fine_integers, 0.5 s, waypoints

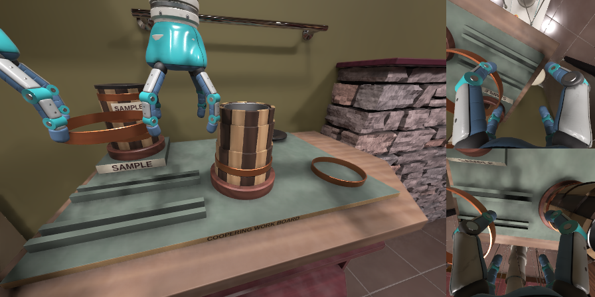R 423 -79 189, 6 5 -100, -77 -64 -8, 101, tips 0 -58 123, 58 0 123, 0 57 123, -57 0 123. L 420 119 194, 2 -6 -100, -88 47 -4, 101, tips 0 58 123, 57 0 124, 0 -56 124, -58 0 123. Base. Head -24 26. Camera 161 -38 256, 82 -37 -43, -41 -91 0
42305,-7921,18942,-27826,13048,-530,10124,0,-5755,12335,5783,0,12334,0,5709,12305,-5740,0,12286,41956,11941,19412,16033,-26813,910,10052,0,5764,12287,5717,0,12371,0,-5628,12360,-5764,0,12324,0,0,0,-4262,4489

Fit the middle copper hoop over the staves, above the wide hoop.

41218,-15982,24809,-26811,13124,-1013,10654,0,-6207,12201,5740,0,12295,0,5761,12348,-5714,0,12317,42193,3069,25520,15068,-27116,1960,10437,0,5776,12264,6317,0,12171,0,-5941,12340,-5797,0,12390,-6,-2,4,-4266,4491
